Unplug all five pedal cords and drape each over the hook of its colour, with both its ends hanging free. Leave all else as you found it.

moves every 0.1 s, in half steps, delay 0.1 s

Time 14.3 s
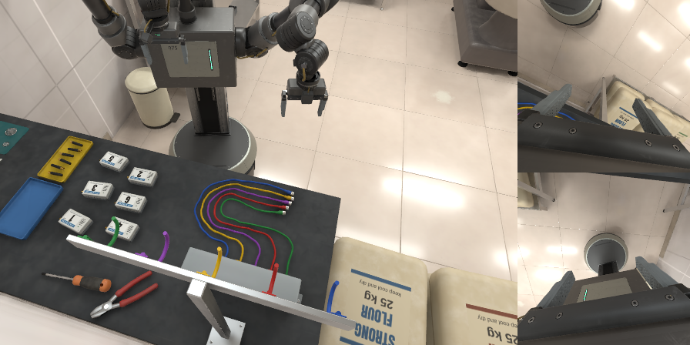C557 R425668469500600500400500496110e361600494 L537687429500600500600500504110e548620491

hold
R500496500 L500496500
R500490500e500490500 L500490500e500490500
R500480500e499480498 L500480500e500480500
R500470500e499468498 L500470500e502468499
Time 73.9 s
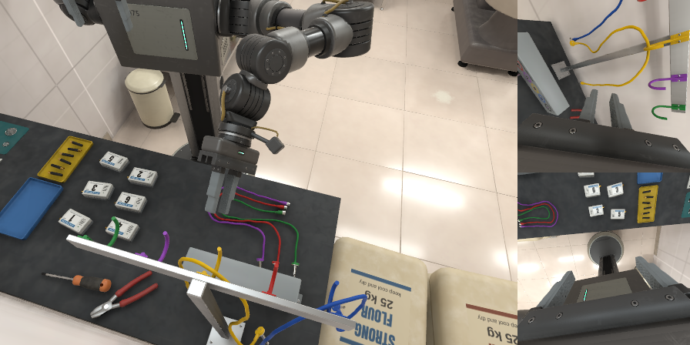C557 R410608421500600500401500513110e351540457 L482633312477555420436430470023e548595403

L477584559524520471500
L479582559524520471500
L478584561525520473500
L477582559525522473500
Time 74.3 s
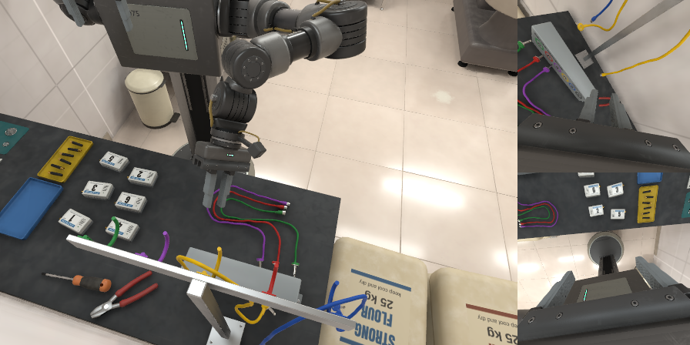C557 R410608421500600500401500513110e351541457 L478650324481571432419450470023e544594400

L477580559526524475500
L480580560525524477500
L480580560525524477500e467506476
L480580560526524479500e464508475
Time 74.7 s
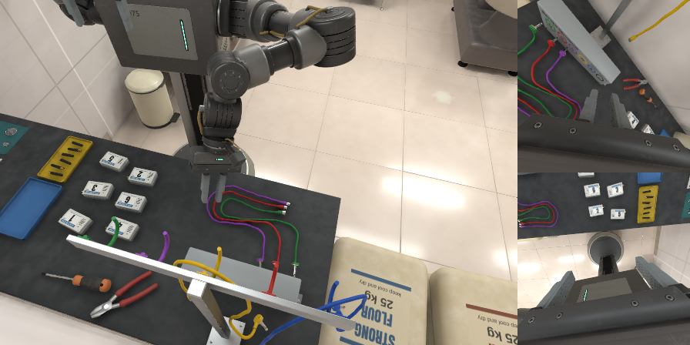C557 R409608421500600500401500513110e351541457 L473667337486584448407470477023e538596395

L478580561526526481500e461514474
L478578561526528481500
L480578560525528484500
L480576560526528485500
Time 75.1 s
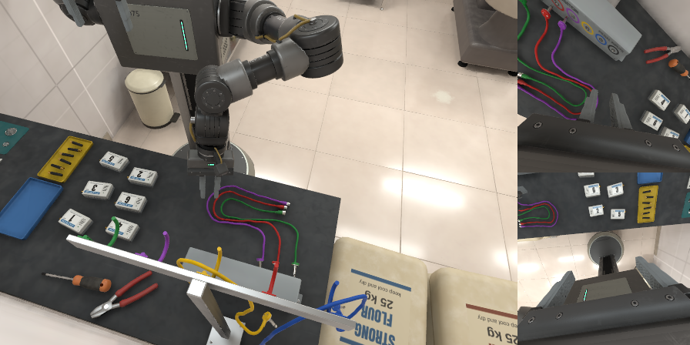C557 R410608421500600500401500513110e351541457 L469683349491594466401487491023e530599390

L478578561527528487500
L478578561527528487500
L480576560525526488500
L482568555524526491500e457532478
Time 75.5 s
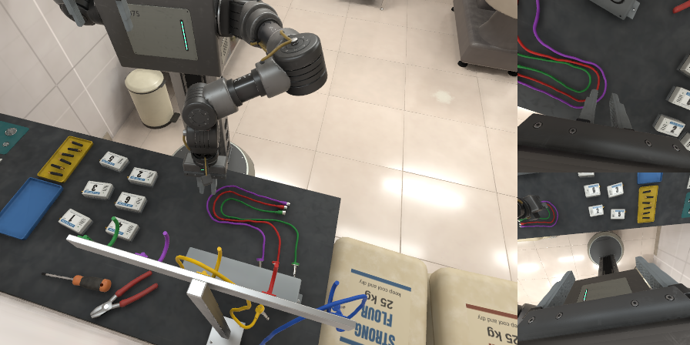C557 R410608421500600500401500513110e351541457 L465699361496599485400497509023e522606384

L486548540519520493500e468526484
L491532528514512496500e480518490
L496516515506506499500
hold
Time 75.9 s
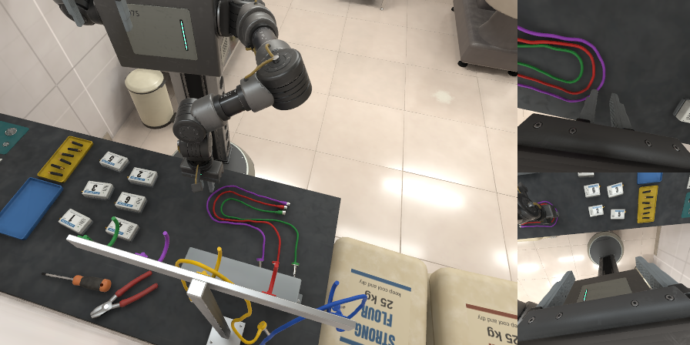C557 R409608421500600500401500513110e351540457 L462710370500600499403500523023e515612381

hold
hold
hold
L499500498
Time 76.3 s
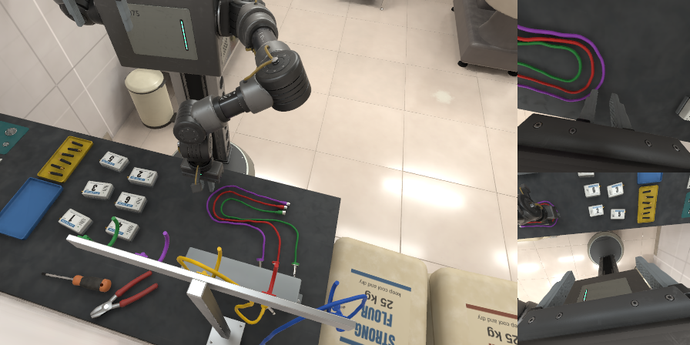C557 R410608421500600500401500513110e351541457 L462711371500600500403500524023e515612381

L498510492
L497520484
L496536478
L497546475
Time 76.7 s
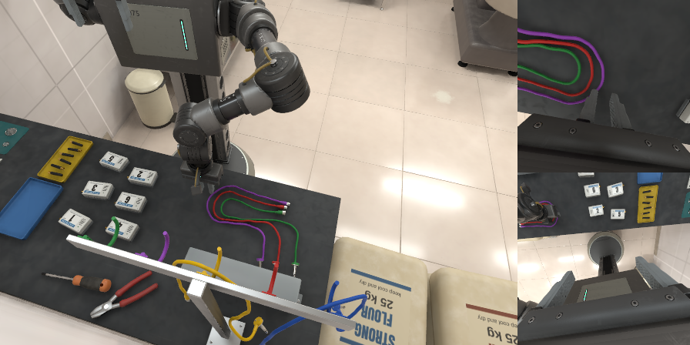C557 R410608421500600500401500513110e351541457 L462712369500600500403500524023e514614380

L499542483
L498530492
L499514498
hold
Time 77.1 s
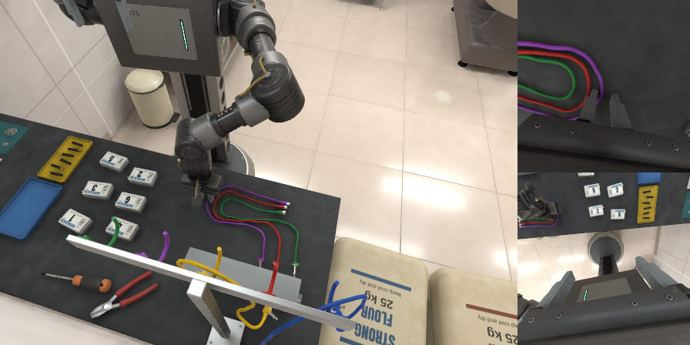C557 R410608421500600500401500513110e351541457 L461720366500600501403500524023e512620379

hold
L498500501500502500477
L500500500
hold
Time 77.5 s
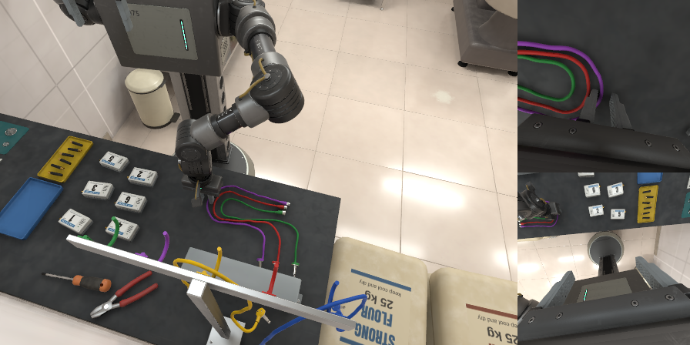C557 R410608421500600500401500513110e351541457 L461721366500600500403500525023e512620379

hold
hold
hold
hold
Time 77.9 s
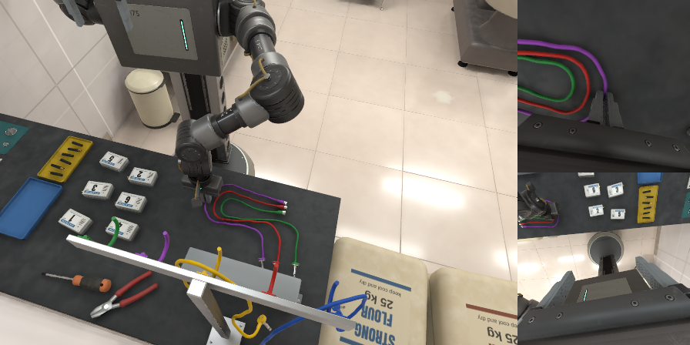C557 R410608421500600500401500513110e351541457 L462721366500600500403500525005e512620379

hold
L500484500496496500500
L499466498490492502500
L500440491483484506500
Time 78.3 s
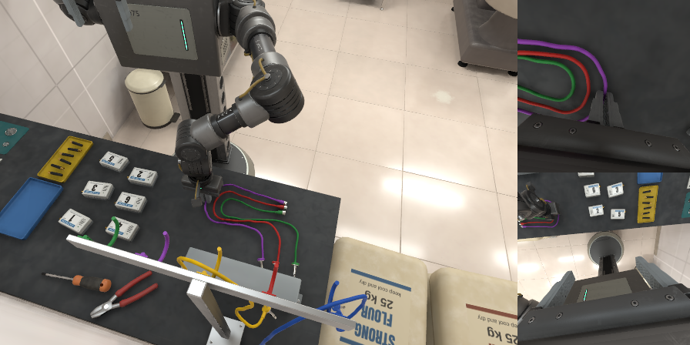C557 R410608421500600500401500513110e351541457 L462720366500600499403500524005e512620379

L504420485477478508500e533444518
L505404473472476511500
L505402469472476511500
L506404466473476513500
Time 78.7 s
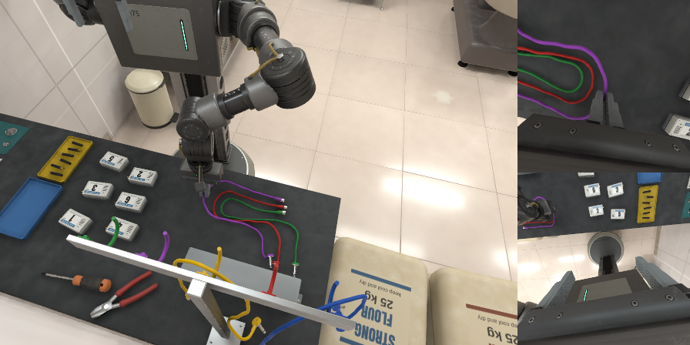C557 R410608421500600500401500513110e351541457 L462705362495599484401497511005e519609382

L505402464472476515500
L507402463473476517500
L505400464473476517500e528448531
L506402466474476519500e526450532
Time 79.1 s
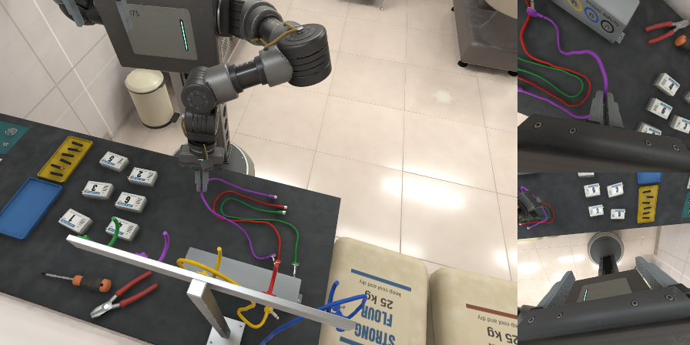C557 R409608421500600500401500513110e351541457 L463685355490593464401487495005e526599388

L505400464472476520500
L505400464473478522500
L505400464473480522500
L506402462475480523500
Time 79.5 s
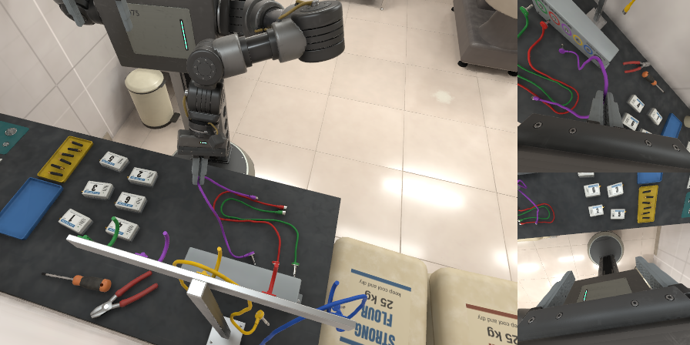C557 R409608421500600500401500513110e351540457 L464665348485582445406471483005e532590394

L505404460474480524500e522474527
L503408454474482525500e521480526
L501408451473482526500
L501412446475484527500
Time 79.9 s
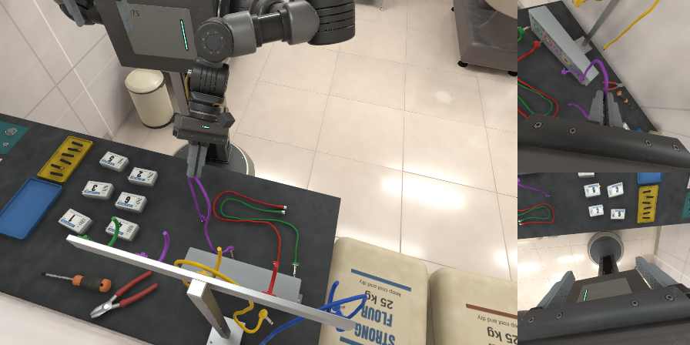C557 R410608421500600500401500513110e351541457 L465646340480568430415452478005e537586400

L500416443475486527500
L499422436474486530500
L497424433474486530500
L495428429474488530500e506516495
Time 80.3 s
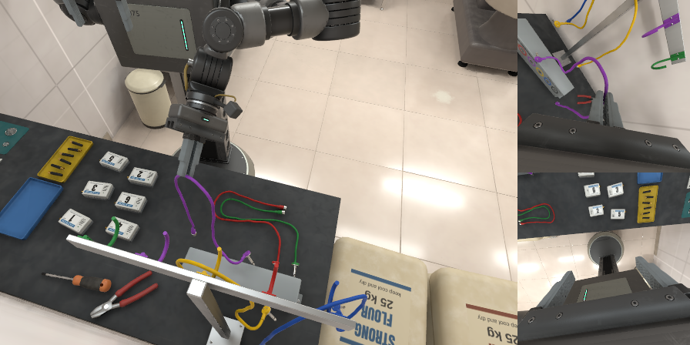C557 R410608421500600500401500513110e351541457 L465629328477551417429433479005e540586401

L494428426475490532500e503518492
L494434421475492532500e502526486
L492438418476494529500e495530480
L494452417481496525500e486530476
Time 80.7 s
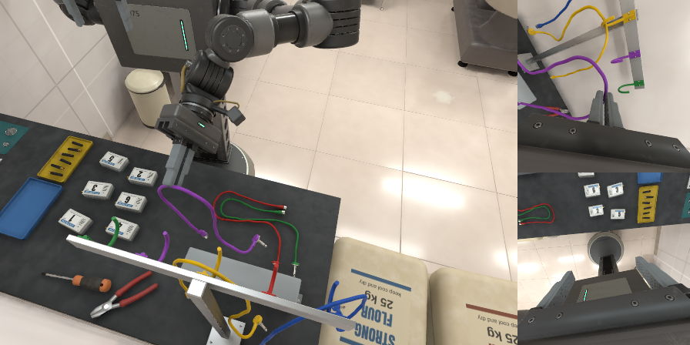C557 R409608421500600500401500513110e351541457 L464614313475531409447416486005e540590400

L491464420484498518500e482528475
L491478429490498511500e476518476
L490492436
L491504443
